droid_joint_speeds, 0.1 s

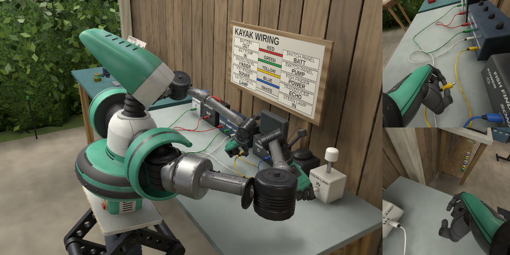R joints 104 61 -99 116 -120 97 -26, 516 -280 120, 38 19 -91, -1 -98 -20, 13, tips 17 27 106, 18 67 108, 6 43 74, -10 40 66, -21 39 59. L joints 110 15 -121 81 -94 91 3, 566 124 48, 38 -3 -92, 34 -92 17, 1, tips 19 -35 105, 19 -57 107, 7 -45 63, -10 -43 56, -22 -42 51. Torso joints 231. Base. Camera -255 -940 805, 43 80 -42, 88 -48 -1

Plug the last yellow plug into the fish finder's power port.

[0.00, 0.00, 0.00, 0.00, 0.00, 0.00, 0.00, 0.86, 0.000, 0.000, 0.000, 0.000, 0.000, 0.000, 0.000, 0.000, 0.000, 0.000, 0.000, 0.000, 0.000, 0.000, 0.000, 0.08, 0.37, -0.13, 0.29, -0.48, -0.59, -0.74, 1.00, 0.000, 0.000, 0.000, 0.000, 0.000, 0.000, 0.000, 0.000, 0.000, 0.000, 0.000, 0.000, 0.000, 0.000, 0.000, 0.000, 0.000, 0.000, 0.00]
